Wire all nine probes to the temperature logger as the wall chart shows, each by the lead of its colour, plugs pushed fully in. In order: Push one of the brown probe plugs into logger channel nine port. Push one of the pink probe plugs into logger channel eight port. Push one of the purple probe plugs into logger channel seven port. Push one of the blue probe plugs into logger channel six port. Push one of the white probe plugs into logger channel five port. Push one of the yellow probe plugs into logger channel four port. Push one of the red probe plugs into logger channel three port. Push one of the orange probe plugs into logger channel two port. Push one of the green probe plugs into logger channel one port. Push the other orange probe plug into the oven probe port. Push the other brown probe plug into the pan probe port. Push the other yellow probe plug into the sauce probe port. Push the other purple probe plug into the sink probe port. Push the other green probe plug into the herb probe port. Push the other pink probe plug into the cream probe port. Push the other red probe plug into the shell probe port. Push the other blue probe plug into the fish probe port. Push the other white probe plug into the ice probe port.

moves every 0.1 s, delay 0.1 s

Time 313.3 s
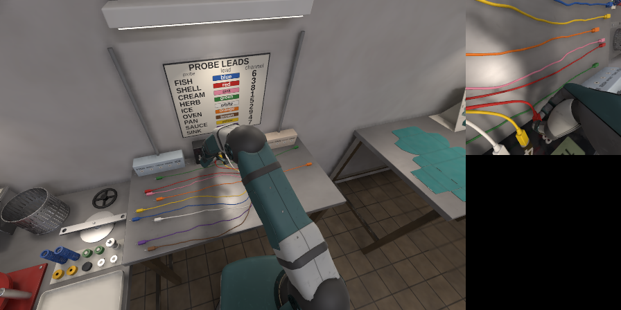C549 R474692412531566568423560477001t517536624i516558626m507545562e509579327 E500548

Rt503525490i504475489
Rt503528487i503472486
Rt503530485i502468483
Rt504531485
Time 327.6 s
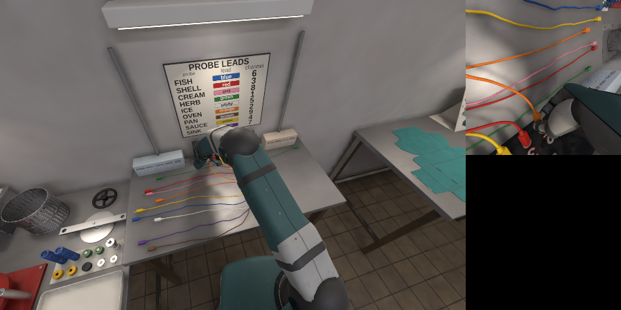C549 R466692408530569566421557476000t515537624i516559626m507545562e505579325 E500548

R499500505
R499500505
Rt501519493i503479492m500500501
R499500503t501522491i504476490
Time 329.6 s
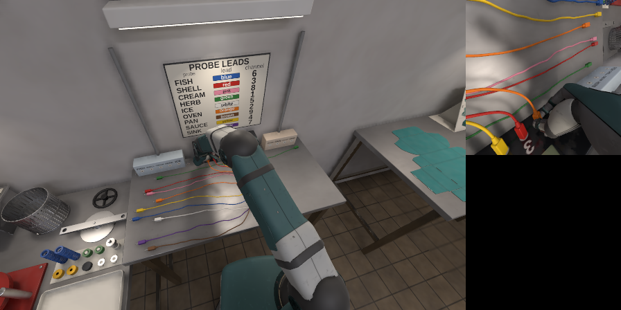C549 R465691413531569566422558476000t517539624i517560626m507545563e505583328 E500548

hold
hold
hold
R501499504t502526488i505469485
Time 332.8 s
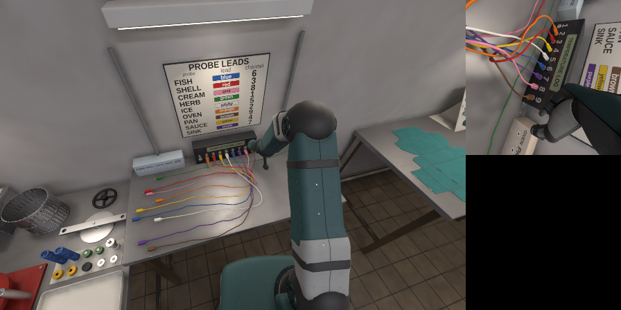C549 R540673418554564555419520556011t515529625i515566626m506543574e539560323 E500548

R552501515507513504500
R553502515507513504500
R552502515507512504500
R551503515507512504500
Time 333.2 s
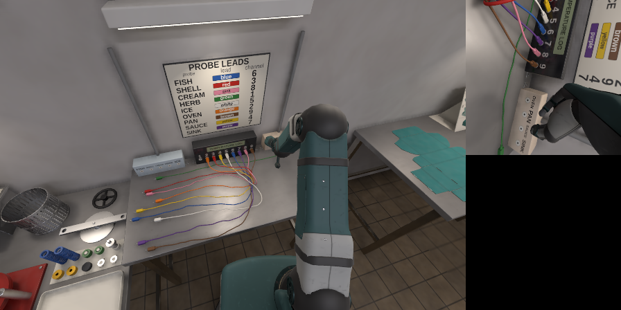C549 R563674425560562551431508572011t515529625i515565626m506543574e548564327 E500548

R550506516508511504500
R548509518508511504500
R541516521508509504500
R533521522507507503500
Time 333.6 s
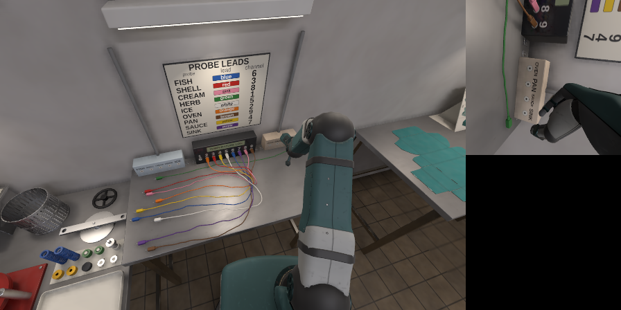C549 R584677433563561547444495583011t515529625i515565626m506543574e558572331 E500548

R525521519506505502500
R518517516505503502500
R512513512503502501500
R507509508
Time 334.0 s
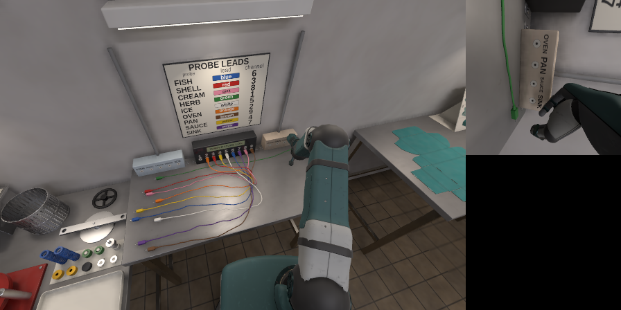C549 R594685441565560547451486586011t515529625i515565626m506543574e563586337 E500548

R503504504
R500501501500500500500
hold
hold
R500500500
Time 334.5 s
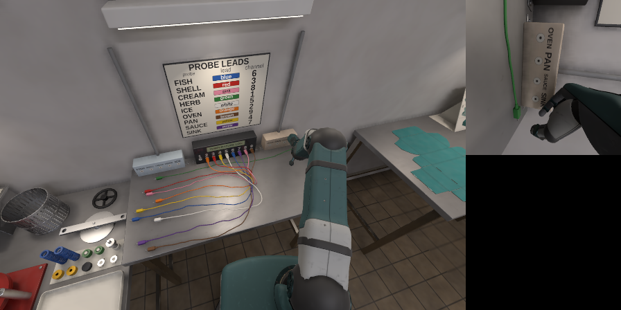C549 R596687443565560547451486586011t515529625i515565626m506543574e564590338 E500548

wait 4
R499509503501500501500
R498519506502501502500
R498524507503501502500
R498522505
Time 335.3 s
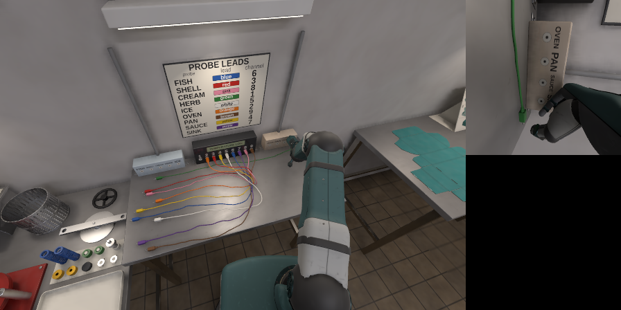C549 R595693444564560548452483586011t515529625i515565626m506543574e564594340 E500548

R499518502501500500500
R499513500500500501500
R500507499496501502500
R501502498492501504500
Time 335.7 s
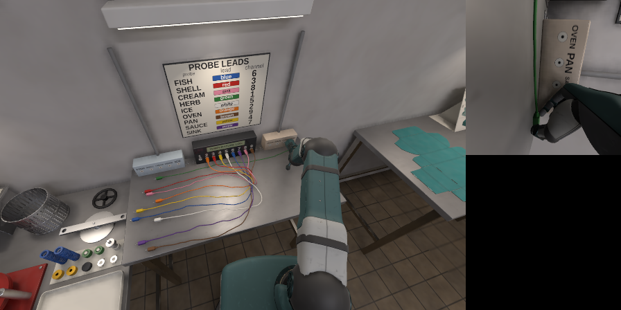C549 R595700445563561548452482586010t514529625i515565626m506543574e565602341 E500548

R501501498490502505500t502499500
R501500498490502506500
R501500498489502506500t504498500
R501500498489502505500t504497500
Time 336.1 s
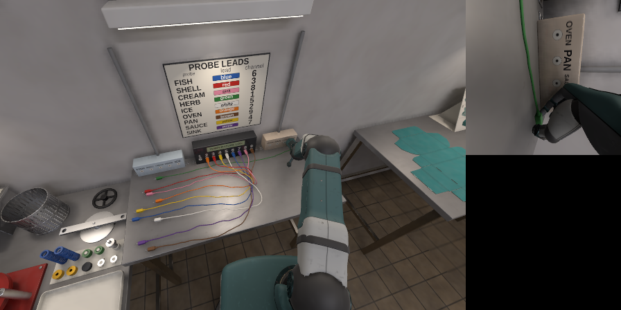C549 R595700444560572537455492589009t513531624i515566626m506543574e565599341 E500548

R502500499490502505500
R502501499491502505500t504497501
Ri500498500
R500503499498501501500i500497499
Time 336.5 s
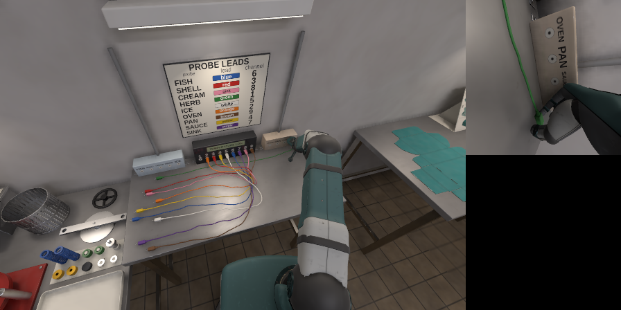C549 R596700443555580525458501591012t516528624i515567626m506543574e565598341 E500548

R500503499
Rt501504500i501492499
Rt500504500i501495500
Rt500505500i501495500
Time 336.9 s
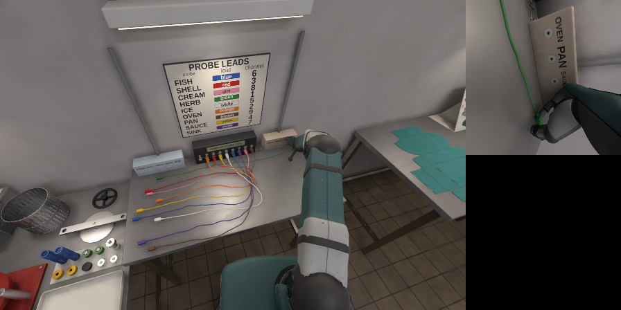C549 R596700443555580524458501591009t515529625i515564626m506543574e565598341 E500548

Rt500505500i501494500
Rt500504500i501493500
Rt500504500i501492499
Rt499505500i501490499
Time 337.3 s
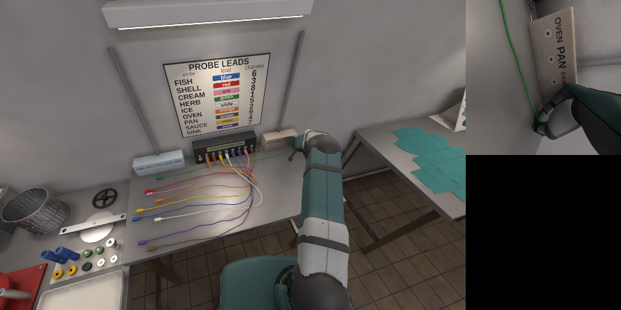C549 R596700443555580524458501591003t516535625i515561627m506543574e565598341 E500548

Rt500506498i502489497
Rt502518493i504478491m500500498
Rt504529486i507467483m500500497
Rt504532484i507465481m500500497
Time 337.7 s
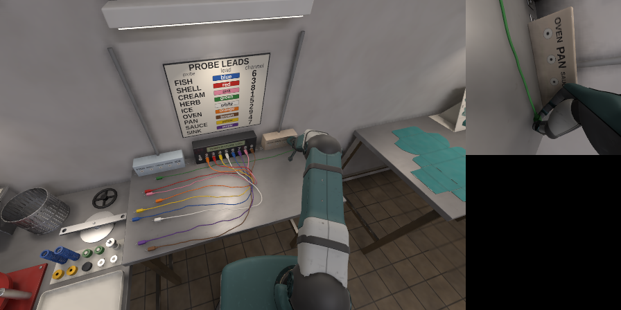C549 R596700443555580524458501591000t515536624i516558626m506544573e565598341 E500548

Rt504532484i507465481m500500497
Rm500500497
Rt504531485m500500497
Rm500500497
R502502498
